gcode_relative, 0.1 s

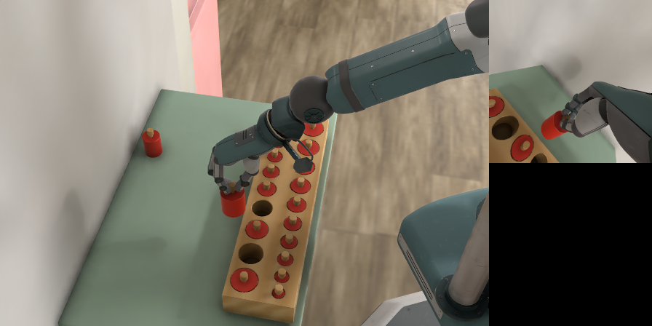R 211 507 163, 3 8 -100, 31 95 9, 5, tips 15 37 124, 24 57 125, 7 57 125. Base. Camera -516 673 1062, 64 -17 -75, -27 -96 -2

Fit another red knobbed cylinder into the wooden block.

G91 G1 X-19.3 Y-3.2 Z-2.8 A-0.2 B-0.1 C2.0 S0.0
